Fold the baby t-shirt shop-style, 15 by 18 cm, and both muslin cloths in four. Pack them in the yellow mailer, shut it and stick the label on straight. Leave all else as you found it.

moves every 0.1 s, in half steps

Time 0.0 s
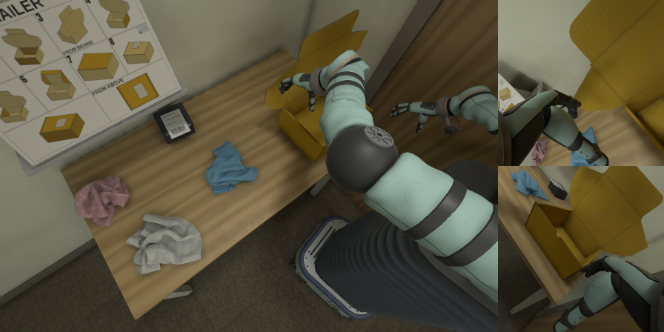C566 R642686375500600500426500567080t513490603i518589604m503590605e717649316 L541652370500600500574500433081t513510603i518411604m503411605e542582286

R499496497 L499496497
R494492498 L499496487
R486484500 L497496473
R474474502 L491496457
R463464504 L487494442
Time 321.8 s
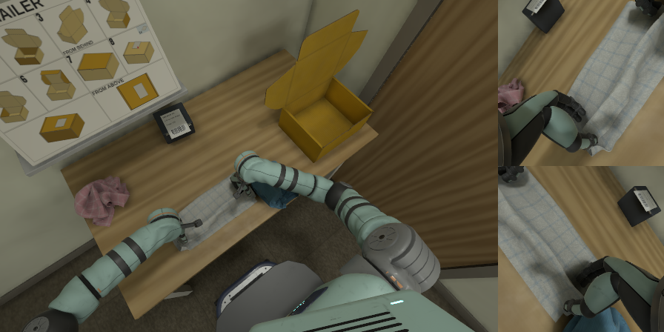C566 R503721323531590469437544564036t513515605i518564605m503563605e575687307 L454721285521590461544456422034t512485604i518436605m503439605e416645226

R502494497 L502494497
Rt500501500 L501496498502500501500
Rt500501500 L501496498
hold
hold
R499484497504498505500e501504496 L501486498503504502500
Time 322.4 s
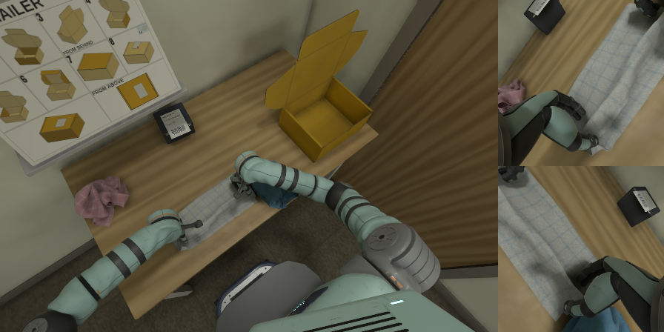C566 R504720323531590469437544564037t513515605i518564606m503564605e576687307 L454720285521590462544457421038t513486605i518435605m504436605e415644225

R499472497507496507500 L501472496508506503500
R498460496509494511500 L499460494513508506500
R495452497512490514500 L497452493514510507500
R492454497512486514500 L497456493515514506500
R491458496510482514500 L496462492515516503500e486478478
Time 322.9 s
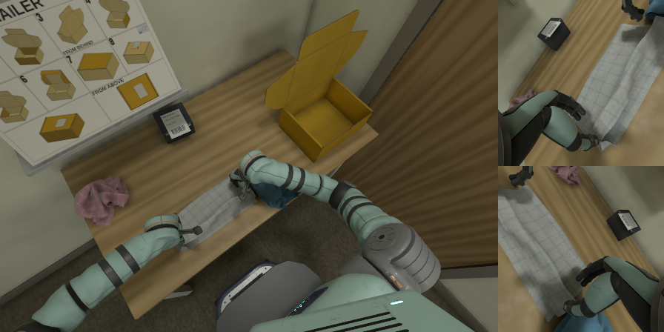C566 R502710323523595480428531562037t513515605i518564606m503564605e578687308 L454711285513595471538469413038t513486605i518435605m504436605e412639221

R486462495506478512500 L494464491513518502500
R483464493506476512500 L494466491513520502500
R480464491506476512500 L494468488513520502500
R475464490506476512500 L492470487513520502500
R471468489505478513500 L491472484513520502500
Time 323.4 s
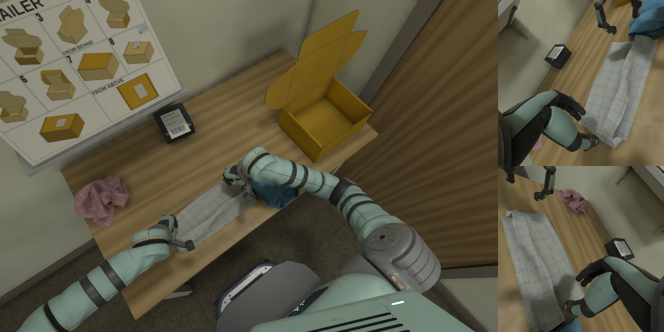C566 R496701322515598490413518545037t513515605i518564606m503564605e577685310 L451702283506598482522481404038t513486605i518435605m504436605e408634212

R468470487505478513500e477502498 L490474483513520502500
R464472485506476512500e471502499 L488476482512520504500
R461474483506476512500e470500501 L488478482513520502500
R457478482506476512500 L488482482512520501500
R457482482506476512500 L488488479512520501500
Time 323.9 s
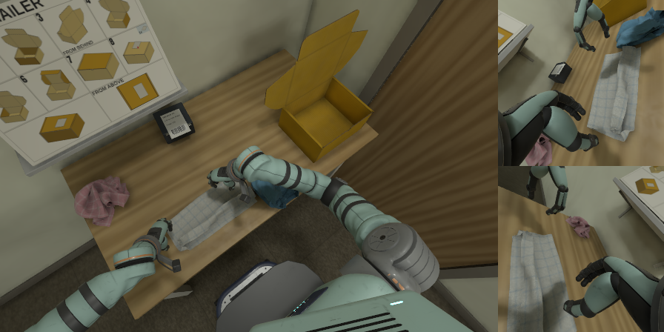C566 R485694318505600498403505525037t513515605i518564606m503564605e570685310 L448696278502600494503494400038t513486605i518435605m504436605e405632200

R464486485503482509500 L490492483510516502500
R472490488503488507500 L492494487506510502500
R487494494502494504500 L497496493504506501500
R497496498501498503500
R503498499 L503496499500500500500
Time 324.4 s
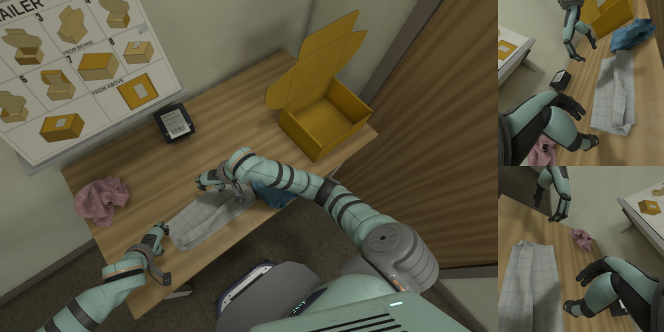C566 R479693316500600500401500515037t513515605i518564606m503564605e566684309 L446696276500600500493500400038t513486605i518435605m504436605e404631194

hold
hold
R504502501500494500500t500498500i500502500m500502500 L503500507500506500500t500502500i500498501m500498500
R507508505500488500500t500492500i500508500m500508500 L504504515500512500500t500508500i500493501m500492500
R510514507500482500500t500486500i500513500m500514500 L505510525500520500500t500513500i500487500m500487500
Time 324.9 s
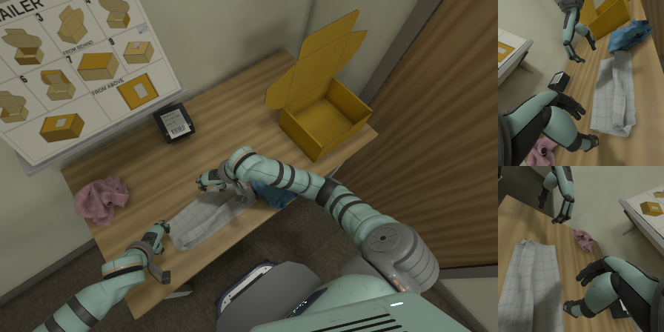C566 R479694316499600500401499510041t513513605i518566606m503566605e567685309 L446696277500600500489500401042t513488605i518433606m504434605e404631195

R511520508500478500500t500487500i500512500 L506514531500526500500t500512500i500488500m500488500
R512522511500476500500m500508500 L508518530500528500500m500492500
R513524509500476500500 L508518530500528500500
R513524506500476500500e507506493 L511520527500528500500
R511526508500476500500 L512522525502530501500
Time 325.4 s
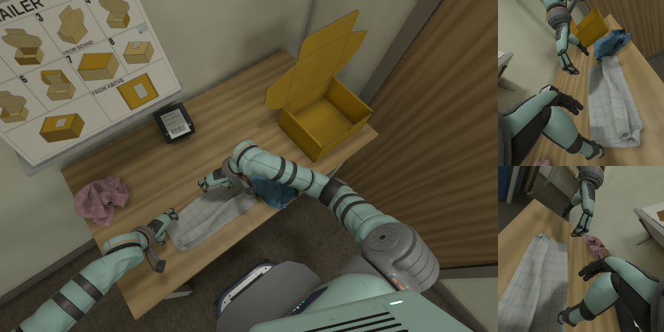C566 R482700319500600500400500490065t513500605i518578606m503578605e570685309 L447701285500600499466499406065t513499605i518421606m504422605e405633204

R510526507500474500500 L511522522503530499500
R511526505500474500500 L512522521501528498500
R511528505500476500500 L515524517500526500500
R513530506500476500500 L519526515502526501500
R513530506500476500500 L520528514502524501500
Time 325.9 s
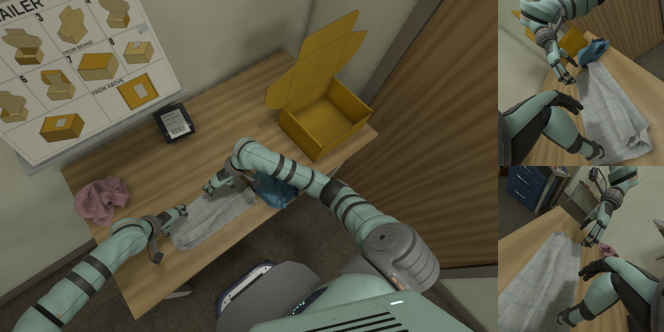C566 R484709321500600500406500466066t513500605i518578606m503578605e572686309 L451709292501600500442500418066t513500605i518421606m504422605e408637213

R513530506500476500500 L519530515500522500500
R511532505500474500500 L518532513500522500500
R509534504500476500500 L516534509502522501500
R506534502503482499500 L511536505502516501500
R503532499503490499500 L504534501500510500500
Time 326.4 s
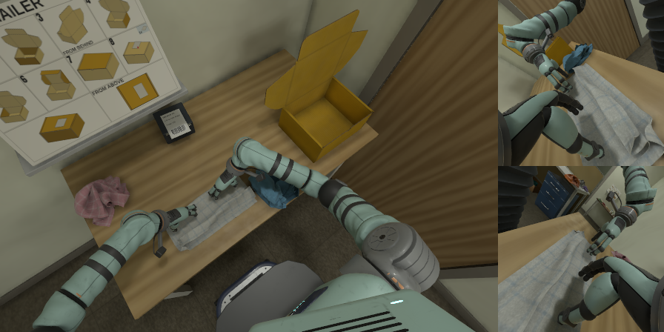C566 R487719323500600499416499446066t513500605i518578606m503578605e571686308 L455718296500600500426500433066t513500605i518421606m504422605e413647219

R501528498500496500500 L501528498
R501520498e489510488 L501520498
R501508498 L501510498
R501500498
hold
hold
